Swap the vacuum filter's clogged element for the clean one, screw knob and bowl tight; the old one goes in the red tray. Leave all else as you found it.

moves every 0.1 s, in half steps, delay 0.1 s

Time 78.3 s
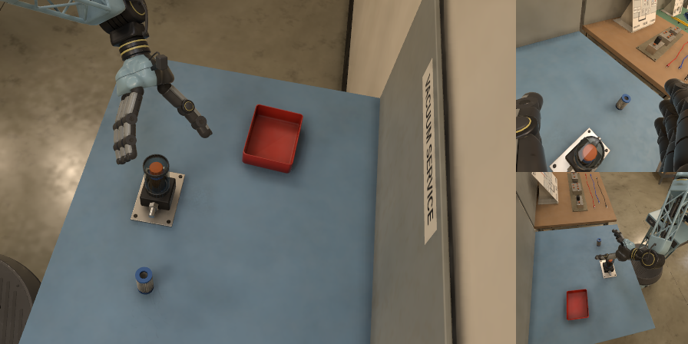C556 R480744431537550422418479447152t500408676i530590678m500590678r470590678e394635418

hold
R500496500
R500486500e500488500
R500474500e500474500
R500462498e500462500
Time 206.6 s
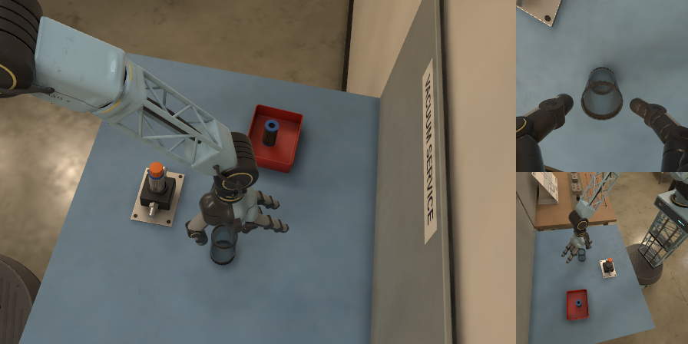C556 R514785400500600500595500532075t500450676i530624657m500548678r470624657e435632385

Rt500503500m500496500r500501499
R500500500m500503500
Rm500501500
Rt500502500m500499500
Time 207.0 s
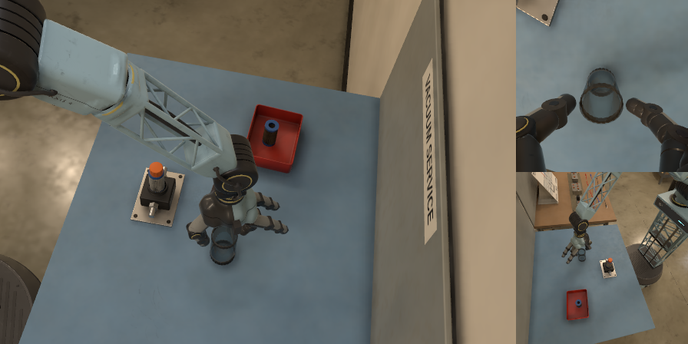C556 R514786400500600500595500532067t500453676i530625656m500544678r470625657e435632385

Rt500505500m500495500
Rt500508500m500491500
Rt500510500m500490500
Rt500505500m500496500
Ri500499501m500495499
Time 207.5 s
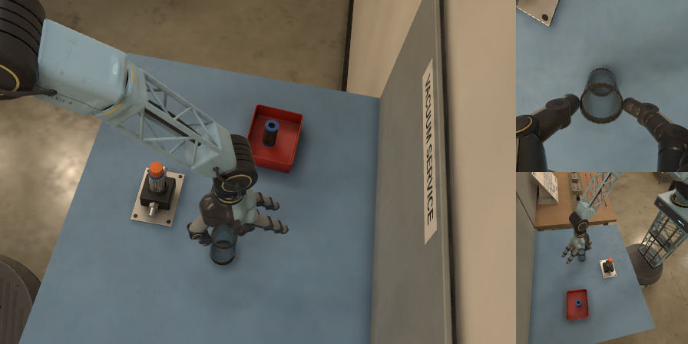C556 R514786400500600500595500532054t500460676i530625656m500537678r470625657e435632385

Rt500512497i500494505m500480495r500495505
Rt500521494i500493506m500467489r500493506
R500498500500498500500t500524493i500492506m500464487r500493506
R498486502500482500500t500525493i500492506m500463487r500492506
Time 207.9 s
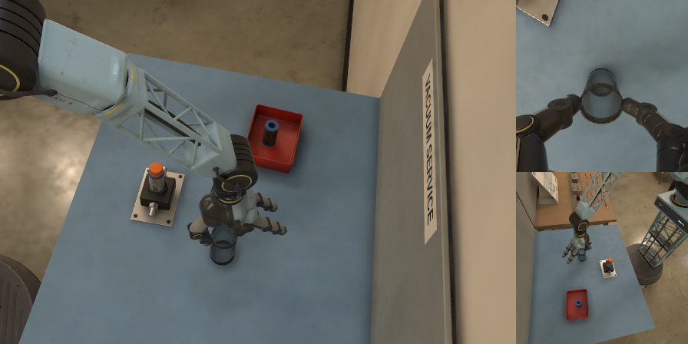C556 R514786400500600500594500533051t500461675i530619662m500536677r470619662e435632385

R494470504500460500500i500492506r500492506
R482450514500432500500i500492505r500492506
R471436525500408500500i500492505r500492505
R459432535500396500500i500492505r500492505
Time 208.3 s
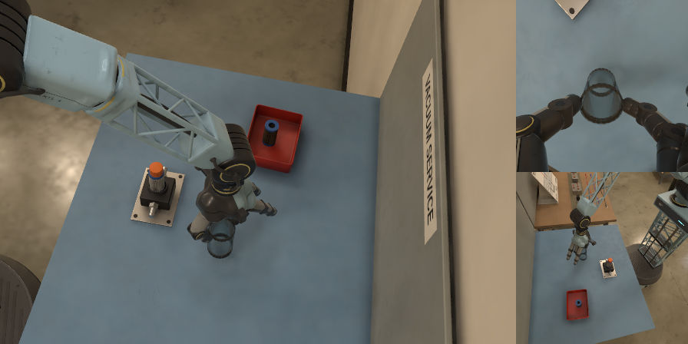C556 R510776403501600500568500574051t500461675i530609669m500536677r470610669e431626379

R453434543500394502500i500492505r500493504
R447434547500394502500i500492505r500492504
R445434551500394500500i500491504
R443436551500394500500r500494503
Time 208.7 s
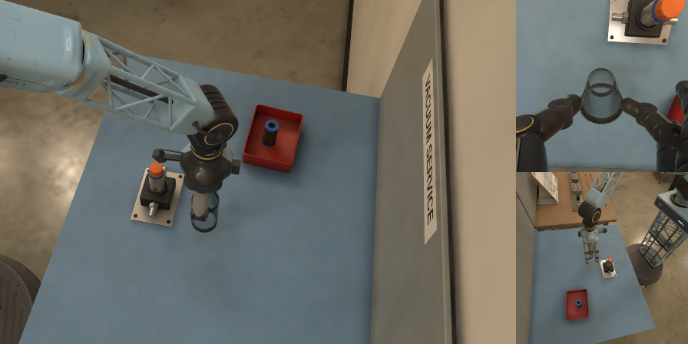C556 R499762413501600500493500600051t500461675i530599674m500536677r470600674e422615373

R443438551500394502500i500496502r500494502
R445440551500396502500e469476465
R445440549500398502500e473482465
R447446545500398502500
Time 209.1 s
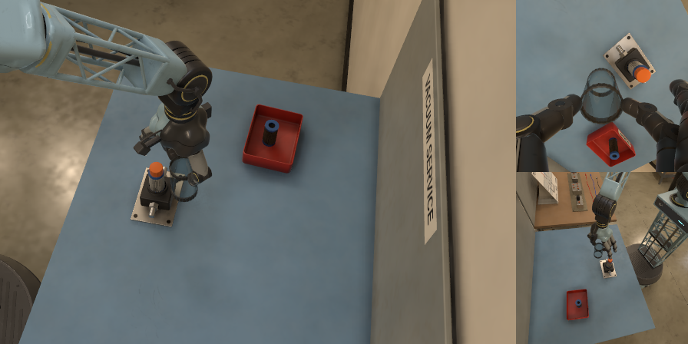C556 R486749424501600500423501564051t500461675i530595676m500536677r470594676e414609366

R451456545500398502500
R457470541500398502500
R463482533500400502500
R469500525500400502500
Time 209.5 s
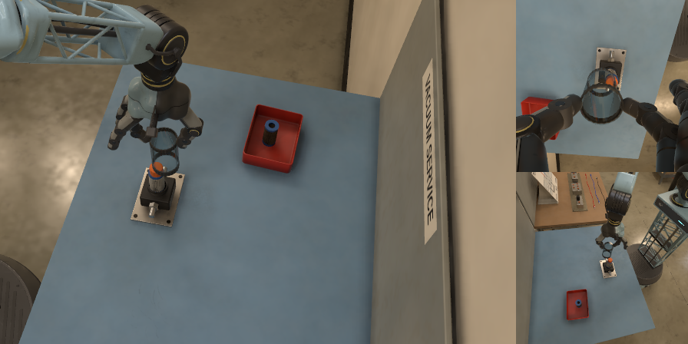C556 R477741432501600499400500491051t500461675i530595676m500536677r470594676e412608361

R477520521500398502500
R486528514500414502500e531546465
R492528508502440500500
R496516502502470500500
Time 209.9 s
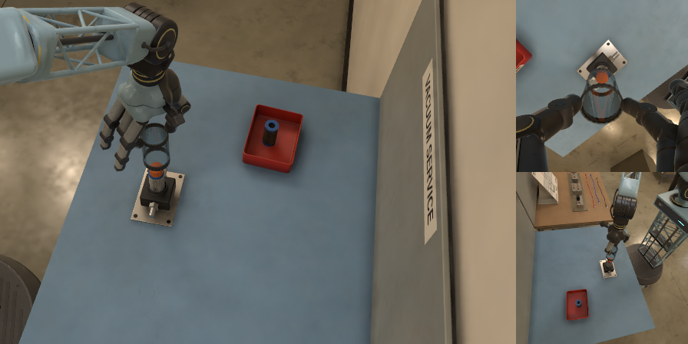C556 R473746435500600500425500434051t500461675i530595676m500536677r470594676e418617354

R498506500
R500500500500500500500
R500500500500500500500
hold
hold
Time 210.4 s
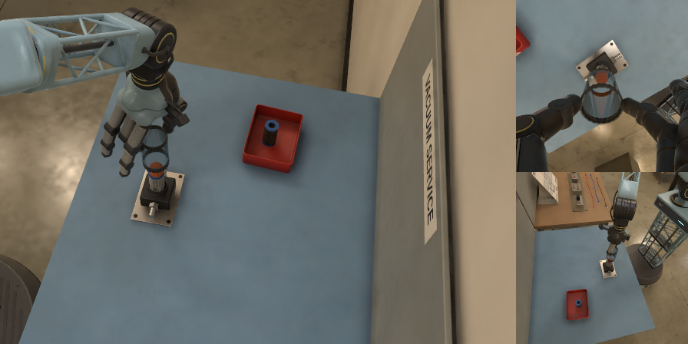C556 R473747436500600500428500430051t500461675i530595676m500536677r470594676e418618353

R500506500
R498516500
R498534500
R498554500
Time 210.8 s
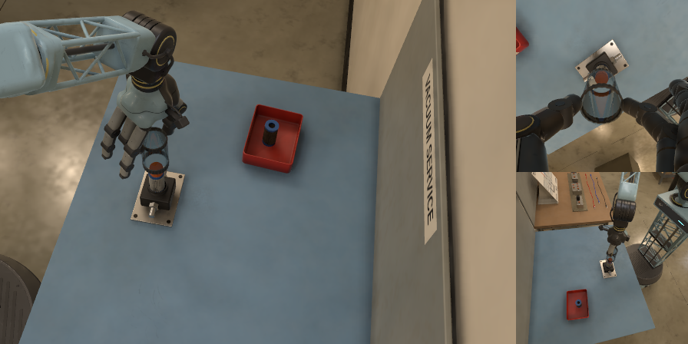C556 R473751436500600500428500431051t500461675i530595676m500536677r470594676e420619354

R500566498
R500570500
R498564500
R498552500
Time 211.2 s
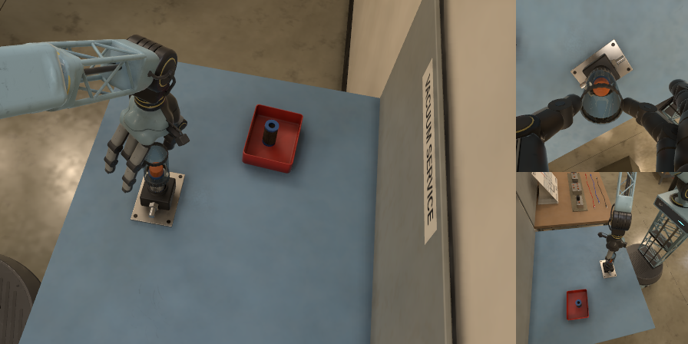C556 R473766436499600500428500431051t500461675i530595676m500536677r470594676e426627356

R500536500
R500526500e512518500
R500518500
R498512500
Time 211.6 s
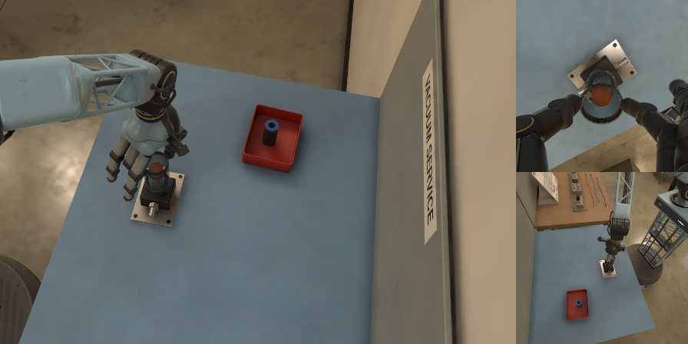C556 R473773435500600500428500431051t500461675i530595676m500536677r470594676e429631357

hold
R498500500
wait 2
R498502500500532500500
R498502500500566500500
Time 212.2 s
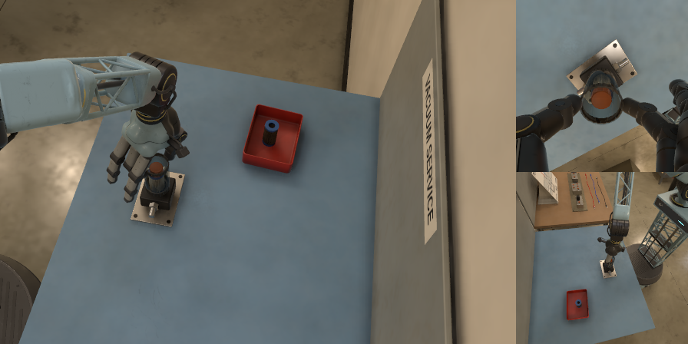C556 R473773435500600500426500433051t500461675i530595676m500535677r470594676e429630359

R498500500500582500500
R500500500500588500500
R500502500500590500500e491474536
R500502500500590500500
